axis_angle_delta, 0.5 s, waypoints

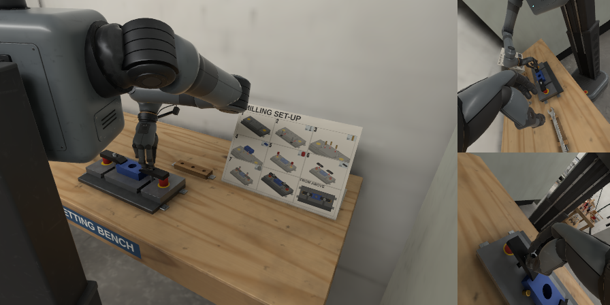R 382 -74 112, 0 -1 -100, -100 1 0, 10, tips 18 34 123, 25 59 124, 6 62 123, -14 43 56. L 501 360 350, 1 0 -100, 26 97 0, 47, tips 17 -15 124, 26 -78 125, 6 -78 125, -13 -40 66. Base. Camera -446 -421 637, 87 9 -49, 11 -99 2

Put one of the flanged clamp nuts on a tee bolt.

right position: -0.2 -0.1 -0.1; rotation: 0.01 -0.01 -1.00 42.9; gripper: 0.0; thumb: 0.1 2.1 -0.8; index: -0.1 -1.0 -0.3; middle: 0.0 -1.3 -0.6; ring: 0.0 0.0 0.0
left position: 0.0 -0.1 0.0; gripper: 4.7; thumb: 0.0 0.0 0.0; index: 0.0 0.0 0.0; ring: 0.0 0.0 0.0
base: 0.0 0.0 0.0
